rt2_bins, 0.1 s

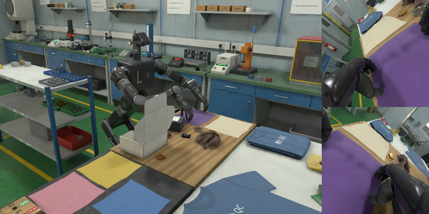R 502 36 845, 0 0 -100, 100 6 0, 56, tips 15 12 124, 21 82 125, 4 83 125, -12 83 122, -27 82 111. L 490 250 845, 0 0 -100, -100 -6 0, 56, tips 15 -12 124, 21 -82 125, 4 -83 125, -12 -83 122, -27 -85 109. Base. Camera 1576 -1503 1659, -61 70 -36, 75 66 1

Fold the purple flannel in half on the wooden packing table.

0 128 128 126 128 128 128 108 128 128 128 128 128 128 128 128 128 128 128 128 128 128 128 128 128 126 128 128 128 108 128 128 128 128 128 128 128 128 128 128 128 128 128 128 128 128 128 128
